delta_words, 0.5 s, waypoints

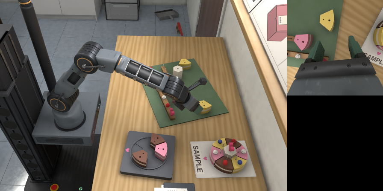R 212 895 810, 53 81 26, 54 -9 -84, 67. Base. Camera 1002, 0 72 70, 100 0 0

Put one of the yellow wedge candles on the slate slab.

R right 68 down 14 away 61 tipaway 8 cw 16 tipright 7 B500500500
